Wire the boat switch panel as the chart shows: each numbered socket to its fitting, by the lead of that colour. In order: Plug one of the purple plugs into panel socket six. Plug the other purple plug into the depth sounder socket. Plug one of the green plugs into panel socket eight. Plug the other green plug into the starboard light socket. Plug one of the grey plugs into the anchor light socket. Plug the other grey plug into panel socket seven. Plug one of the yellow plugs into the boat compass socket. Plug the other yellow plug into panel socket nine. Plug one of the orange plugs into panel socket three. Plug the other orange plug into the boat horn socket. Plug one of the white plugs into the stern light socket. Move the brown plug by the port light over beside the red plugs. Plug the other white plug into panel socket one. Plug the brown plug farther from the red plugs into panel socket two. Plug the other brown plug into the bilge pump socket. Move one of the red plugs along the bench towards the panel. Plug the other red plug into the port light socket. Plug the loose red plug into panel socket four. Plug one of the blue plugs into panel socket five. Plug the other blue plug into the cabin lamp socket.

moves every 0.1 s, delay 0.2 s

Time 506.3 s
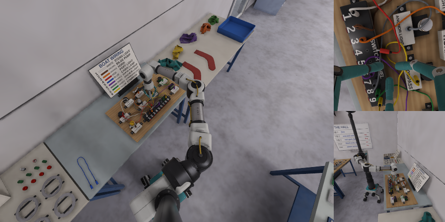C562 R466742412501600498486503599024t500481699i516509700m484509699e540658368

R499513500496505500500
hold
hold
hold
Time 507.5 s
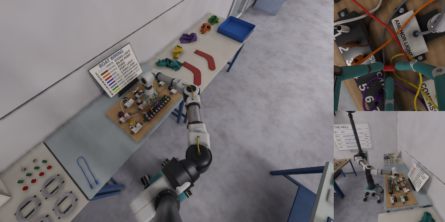C562 R464759407499599487506513599024t500481699i516509700m484509699e537668367

hold
hold
Rm498499501
hold
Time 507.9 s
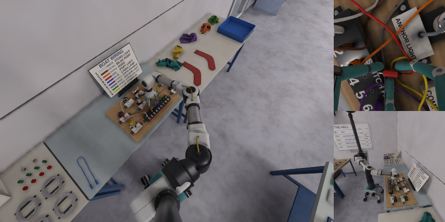C562 R464765406499599488507512599024t500481699i516509700m485510699e537670367

hold
hold
Rt500502501i497498500m503497500
hold
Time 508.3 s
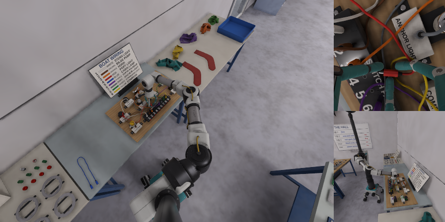C562 R464765406499599488507512599024t500481699i516509700m485509699e537670367

Rt500503501i497498501
Rt500504500i496498500
Rt500505500i496498500
Rt500506499i495497499m502497500
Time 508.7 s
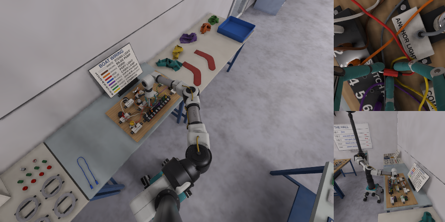C562 R464765406499599488507512599019t500483700i514508700m488508699e537670367

Rt500506499i494497499m501496501
Rt500507498i494497499m501494501
Rt500508498i493498498m501493500
Rt500508498i493499498m503492499
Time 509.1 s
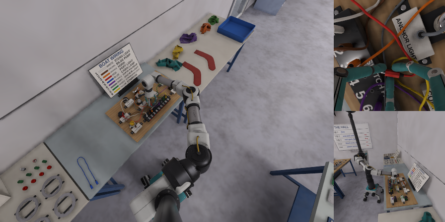C562 R464765406499599488507512599013t500488700i510505700m487509700e537670367

Rt500506498i493499498m504492498
hold
hold
R500492498
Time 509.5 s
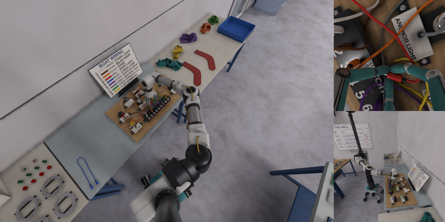C562 R464765406499599488507512599007t500494699i506504699m486508701e537670367

R499484497
R497474497
R494468496t500496501i503500500m504502498
R492465497m501506499
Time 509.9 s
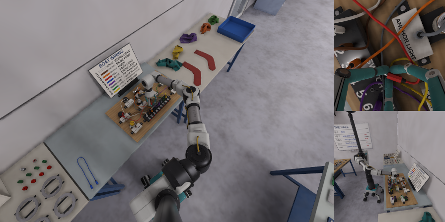C562 R464763406499599488507512599006t500494699i505504699m485505701e538670367

R491465496t500496501m500507499
R492467496i501500500m499501500
R492470496t500501500
R495480497
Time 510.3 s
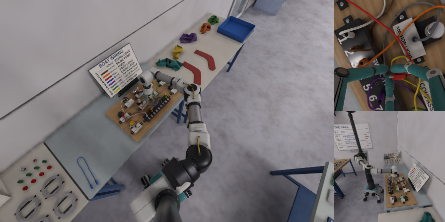C562 R462753405499599488507512599008t500491699i508504699m489508699e538665368

hold
hold
hold
hold
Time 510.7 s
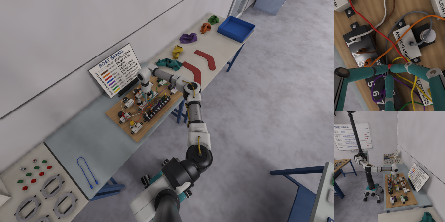C562 R460746405499599488507512599008t500492699i508504699m488507699e537662368

hold
hold
Rt500498500i502501500m496502500
hold
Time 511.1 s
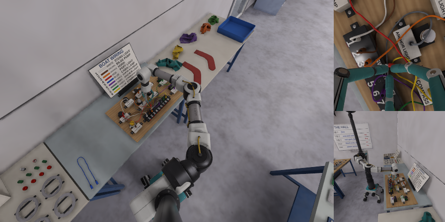C562 R460745405499599488507512599008t500492699i508504699m488507699e537662368

Rt500498500m496502500
Rm495503500
Rm495503500
Rm495503500
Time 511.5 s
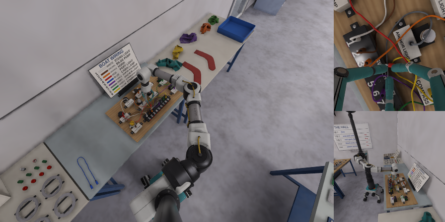C562 R460746405499599488507512599013t500490699i510505699m485509699e537662368

hold
hold
hold
R501506503501503500500
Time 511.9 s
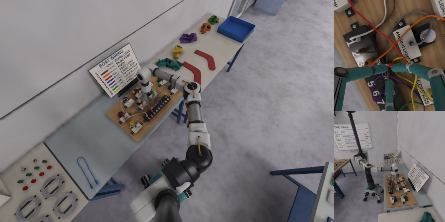C562 R460746405499599488507512599018t500489699i510505699m479512699e537662368

R503514507502506500500
R504519510503508500500e498505500
R504518509503508500500e498505500
R502511506
R501505502502503500500
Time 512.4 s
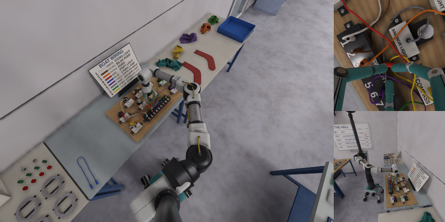C562 R461750407499599489512511599018t500489699i510505699m479513699e537663368

R500501500501501500500
hold
hold
hold
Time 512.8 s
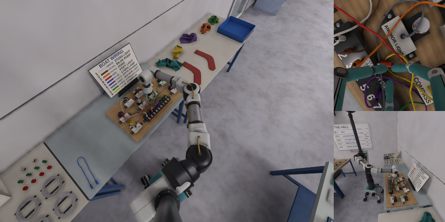C562 R461753409498600491517509598018t500489699i510505699m479513699e537664368

R500506494501502500500
R501515490502503499500
R501525487503504499500
R501529488503503499500
R501527492
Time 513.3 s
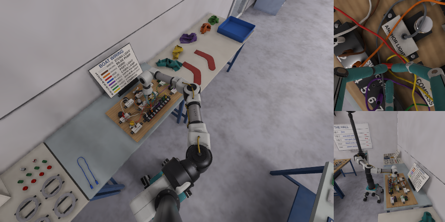C562 R461756408499600493519508598018t500489699i510505699m479513699e537665368

R500521496
R500512498
hold
hold
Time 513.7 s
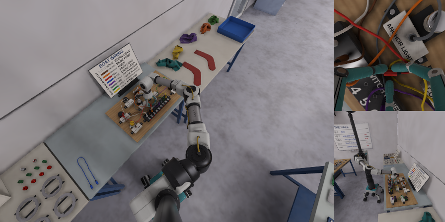C562 R462765406499600495522506598018t500489699i510505699m479513699e538668367

hold
R500501498
R500503498
R500504498
R499503498
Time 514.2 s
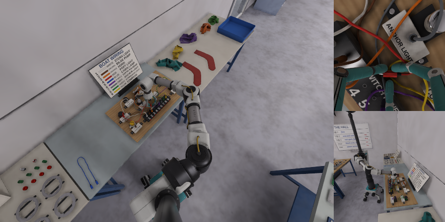C562 R462766406499600495521505598018t500489699i510505699m479513699e537669367

hold
R500502498
hold
R500501498
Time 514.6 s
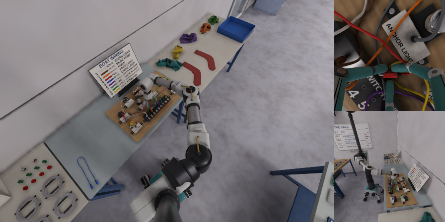C562 R461767406499600495521505598018t500489699i509505699m479513699e537670367

hold
hold
Rm504497501
hold
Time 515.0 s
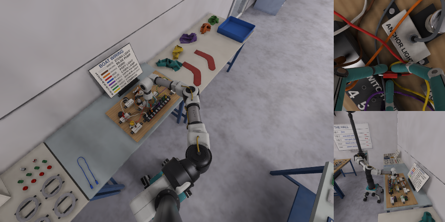C562 R461767406499600495521505598018t500489699i509505699m479512699e537670367

Rm504497501
Rm506496500
Rm506496500
Rm506495500
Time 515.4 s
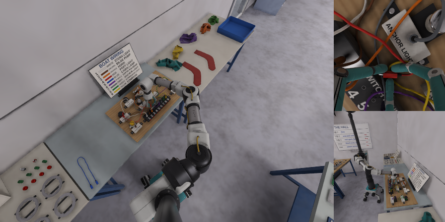C562 R461767406499600495521505598015t500489699i509505699m483511700e537670367

Rm506495499
Ri500500501m507494499
Ri499500501m508493498
Rt500501500m510492496
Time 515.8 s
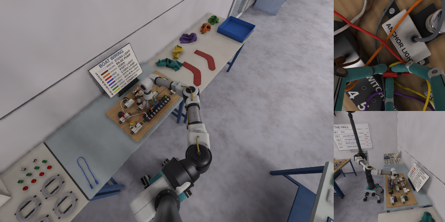C562 R461768406499600495522505598013t500489700i510505699m486509701e537670367

Rt500502500i498500501m510492496
Rt500503500i498501500m511493496
hold
hold
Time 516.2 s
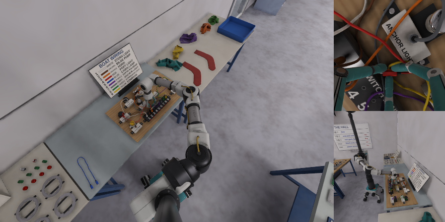C562 R461768406499600495522505597013t500488700i510505700m487507701e537670367

R500493498
R499486498
R498477498
R496470497
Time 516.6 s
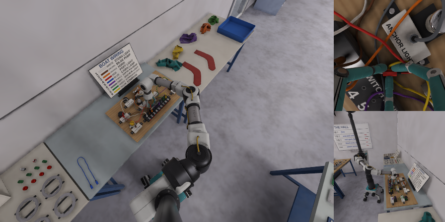C562 R461767406499600495522505598012t500488700i510505700m487507701e537670367

R494467497
R493466495
R492466495
R492465495
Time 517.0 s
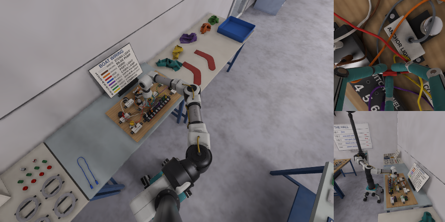C562 R460759405499600495522505598012t500488700i510505700m487507701e538666368

R492466495
R492469495
R494478496
hold
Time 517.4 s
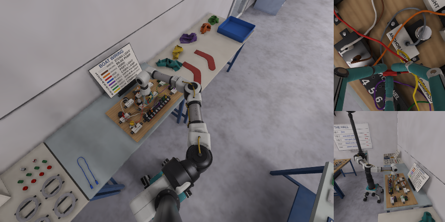C562 R458748404499600495521505598012t500488700i510505700m487507701e538661368

hold
hold
hold
hold
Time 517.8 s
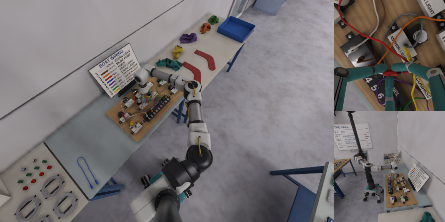C562 R457743403499600495521505598012t500488700i510505700m487507701e537659368

hold
hold
hold
hold
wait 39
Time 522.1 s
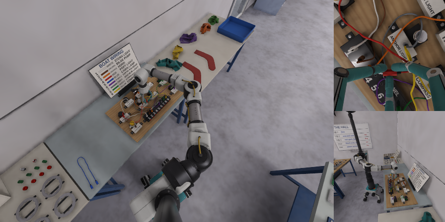C562 R457743403499600495521505598012t500488700i510505700m487507701e537659368

hold
hold
hold
hold
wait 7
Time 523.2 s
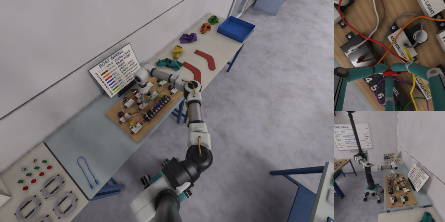C562 R457743403499600495521505598012t500488700i510505700m487507701e537659368

hold
hold
hold
hold
hold
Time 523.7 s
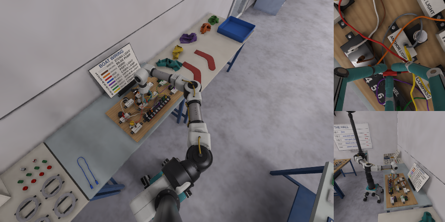C562 R457743403499600495521505598012t500488700i510505700m487507701e537659368

hold
hold
hold
hold
hold
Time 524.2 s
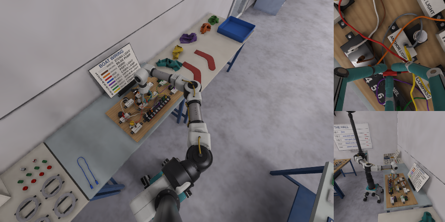C562 R457743403499600495521505598012t500488700i510505700m487507701e537659368

hold
hold
hold
hold
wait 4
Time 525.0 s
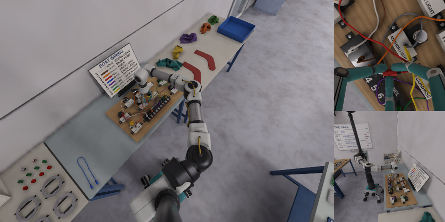C562 R457743403499600495521505598012t500488700i510505700m487507701e537659368

hold
hold
hold
hold
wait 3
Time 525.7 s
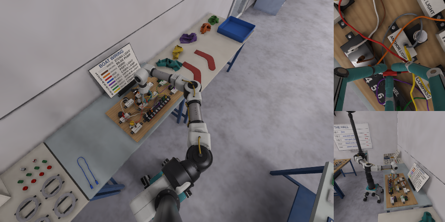C562 R457743403499600495521505598012t500488700i510505700m487507701e537659368

hold
hold
hold
hold
hold
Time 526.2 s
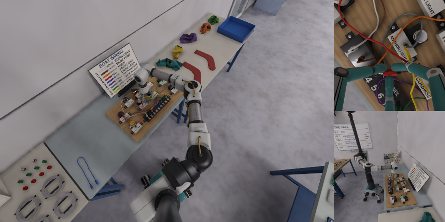C562 R457743403499600495521505598012t500488700i510505700m487507701e537659368

R500498497
R501498491
R503498483
R504498474
R504497468500501500500
R501495465500503500500
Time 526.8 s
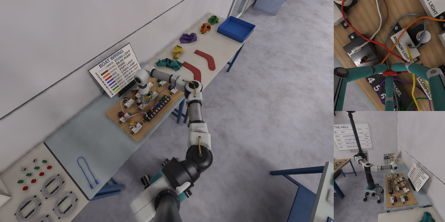C562 R457743400499600495522505598012t500488700i510505700m487507701e539659368

R497493464500505500500
R492491465500508500500
R488490467500510500500
R486489469499511500500e494494501
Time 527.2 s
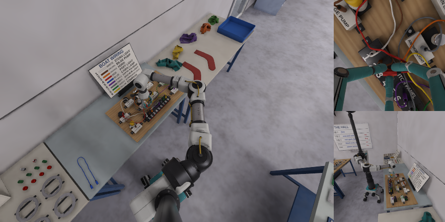C562 R457741389499600495525505597012t500488700i510505700m487507701e543659368

R485489472499510500500
R490491480499507500500
R494495489
hold
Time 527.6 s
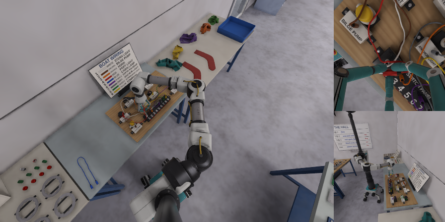C562 R453738380498600495537505593012t500488701i510505700m487507701e542657368

hold
R500499498
hold
R498493498
R493483499500502500500
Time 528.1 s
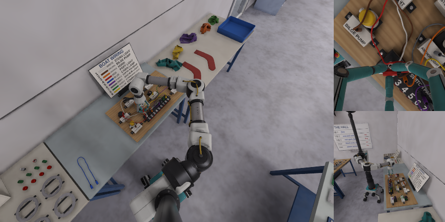C562 R452738378498600495538506592012t500488701i510505700m487507701e541656369

R487469500500503500500
R482458500501505500500
R478450499501506500500
R476445499501507500500
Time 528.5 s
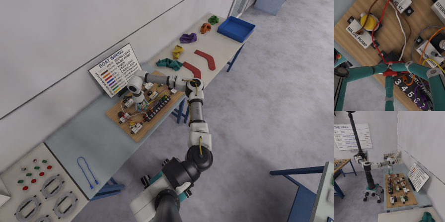C562 R449732378498600495540506591012t500488701i510505700m487507701e540655369

R474444497500507499500
R471444495500507499500
R467447490500507500500
R463451485500508500500
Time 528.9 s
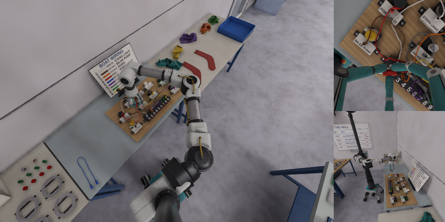C562 R441714378497600495547505588012t500488701i510505700m487507701e532647369

R460457479500508500500
R457463474500509500500
R455469469501509500500
R454474466501509500500
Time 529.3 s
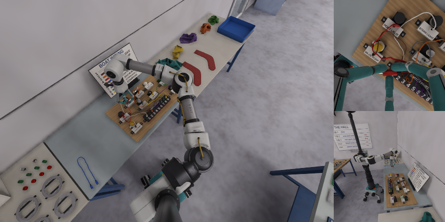C562 R429698374497600495555506583012t500488701i510505700m487507701e520640367

R454481463501508500500e458487485
R454489460500508500500e457489483
R455499458500509501500
R457508457500509501500
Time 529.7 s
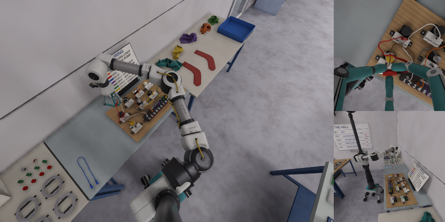C562 R416690364497600496563505578012t500488701i510505700m487507701e505634362

R461518457500508501500
R465527458500507500500
R468533459500507500500
R471537459500507501500
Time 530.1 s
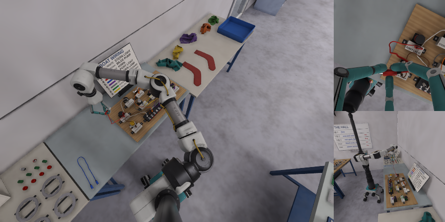C562 R400693349497600496571505570012t500488701i510505700m487507701e492633357

R472539459500507501500
R473539460500507501500
R473540461500507500500
R474542463501507500500
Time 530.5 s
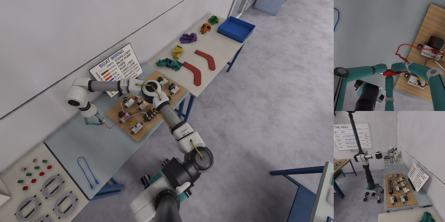C562 R390706336496600496577505564012t500488701i510505700m487507701e482639352

R477546466501506500500
R480549469500505501500
R483552473500504501500
R486554477500504501500
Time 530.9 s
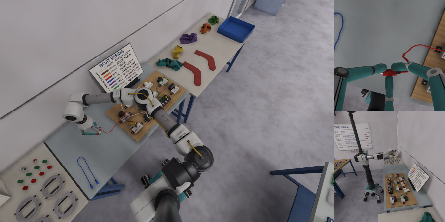C562 R382721324496600497581504558012t500488701i510505700m487507701e472646346

R488557481
R490558483500503501500
R492559486500503501500
R493559487500503500500
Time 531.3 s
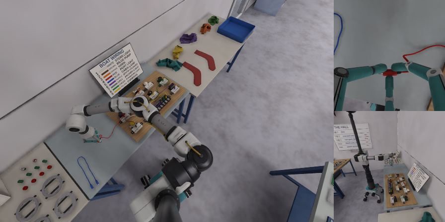C562 R377740317496600497584505555012t500488701i510505700m487507701e467656340

R494557489
R495553490501501500500
R496545493501501501500
R498536495
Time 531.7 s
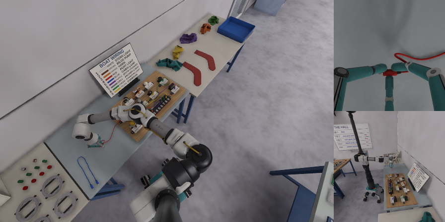C562 R375760313496600497585505552012t500488701i510505700m487507701e463667335

R500524498
R500513498
R500505499500500500500
hold
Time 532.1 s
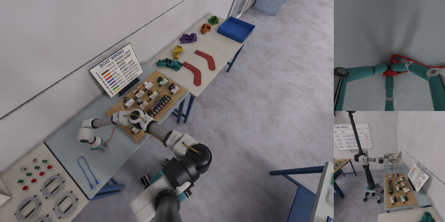C562 R374772312496600497586505551012t500488701i510505700m487507701e462675331

hold
hold
R501500499t500499499i500502499m502499498
Rt500493499i506505499m497502498
